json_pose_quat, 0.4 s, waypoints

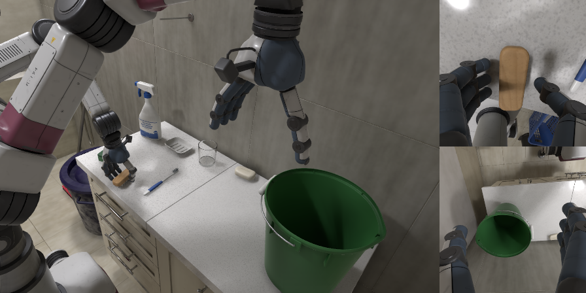R 369 -543 532, 0 0 -100, 0 100 0, 126, tips 0 -75 145, 23 74 147, 0 74 147, -23 74 147. L 448 72 31, 10 -4 -99, 31 -95 7, 60, tips 0 40 145, 23 -38 147, 0 -38 147, -23 -38 147. Camera 32 -749 763, 63 54 -56, 67 -74 6
{"right": {"position": [0.369, -0.543, 0.532], "rotation": [0.000, 0.000, -1.000, 0.000], "gripper": 0.126, "thumb": [0.000, -0.075, 0.145], "index": [0.023, 0.074, 0.147], "middle": [0.000, 0.074, 0.147], "ring": [-0.023, 0.074, 0.147]}, "left": {"position": [0.448, 0.072, 0.031], "rotation": [0.027, 0.986, 0.158, 0.044], "gripper": 0.060, "thumb": [0.000, 0.040, 0.145], "index": [0.023, -0.038, 0.147], "middle": [0.000, -0.038, 0.147], "ring": [-0.023, -0.038, 0.147]}}

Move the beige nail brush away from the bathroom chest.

{"left": {"position": [0.448, 0.072, 0.032], "rotation": [0.028, 0.985, 0.167, 0.045], "gripper": 0.050, "thumb": [0.000, 0.035, 0.145], "index": [0.023, -0.033, 0.147], "middle": [0.000, -0.033, 0.147], "ring": [-0.023, -0.033, 0.147]}}
